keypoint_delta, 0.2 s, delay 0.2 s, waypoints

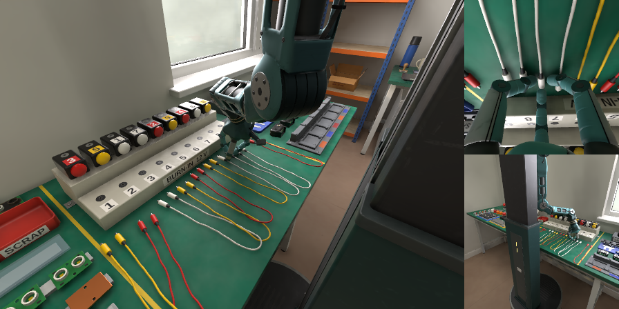R -1 423 610, -22 96 18, -92 -14 -36, 20, tips 0 -19 152, 17 10 152, -14 8 150. Base. Camera 442, 1 58 82, 100 -2 0

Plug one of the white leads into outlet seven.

R501480498505501502496500499t500500500i500500500m498501501 B500500500
